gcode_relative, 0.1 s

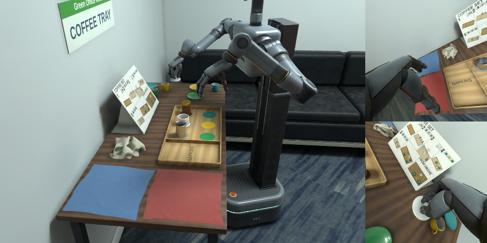R 437 -335 161, 0 0 -100, 98 18 0, 8, tips 17 33 123, 24 55 124, 6 60 124, -14 43 56. L 416 441 381, 0 0 -100, -100 0 0, 96, tips 17 13 122, 29 -106 123, 6 -107 125, -18 -107 121. Base. Camera 759 1527 868, -17 -86 -49, -98 20 -2

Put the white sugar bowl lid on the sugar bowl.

T1 G91 G1 X1.2 Y19.0 Z0.5 A-0.3 B0.1 C0.9 S0.0
